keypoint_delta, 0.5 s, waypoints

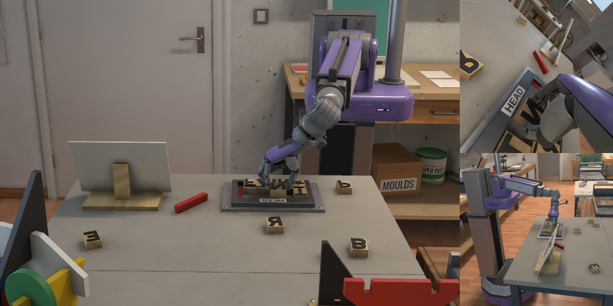R 128 623 1456, -3 100 1, -100 -3 2, 36, tips 15 20 121, 24 71 123, 6 72 123, -8 28 64, -17 31 57. Base. Camera 673, 0 34 94, 100 0 0

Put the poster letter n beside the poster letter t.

R500514500486499500515499499t502522494i499488498m499489497r500500499l500500501 B500500500
